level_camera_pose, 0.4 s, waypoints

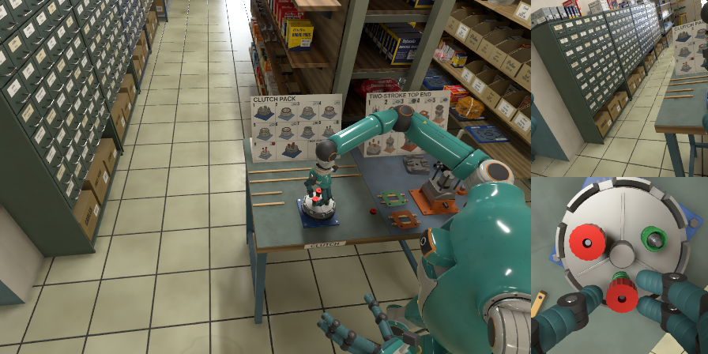R 223 905 823, -1 100 2, 66 2 -75, 26, tips 0 -22 145, 12 21 146, -12 21 146. L 202 674 292, -55 7 83, 79 36 50, 126, tips 0 75 145, 12 -74 147, -12 -74 147. Base. Camera 1011, 3 70 72, 100 -4 0
R556726456499600502566502425026t500500500i500500500m500500500 L551668323445507583579536550126t500500500i500500500m500500500 B500500500

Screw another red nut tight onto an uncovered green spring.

R555726455499600501600501503014t500507500i500493500m500493500 L550668323444507583579536550126
